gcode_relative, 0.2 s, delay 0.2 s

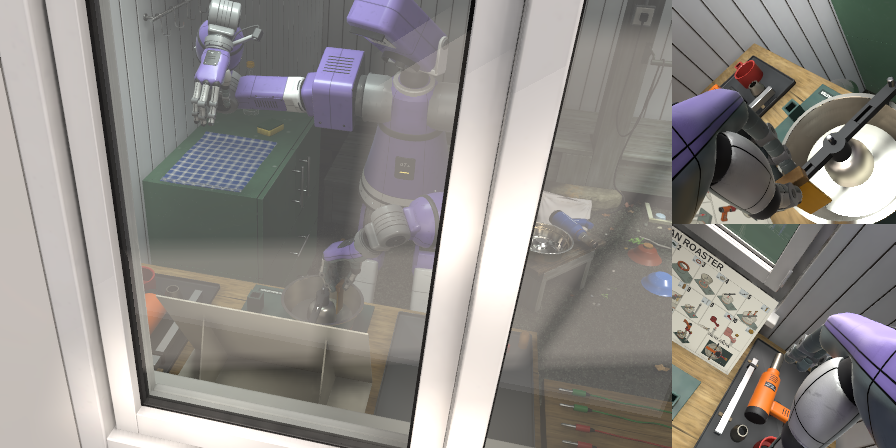R 284 -424 477, 0 0 -100, 100 0 0, 96, tips 15 -12 123, 21 106 124, 4 106 125, -13 107 122. L 465 -77 184, -2 -2 -100, 26 97 -3, 8, tips 15 -36 124, 21 -59 125, 4 -58 126, -12 -53 122. Base. Camera 1697 146 1087, -84 -16 -51, -22 97 5

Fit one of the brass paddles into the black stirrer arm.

T2 G91 G1 X-1.6 Y-14.5 Z-0.2 A-0.1 B0.0 C3.0 S0.0
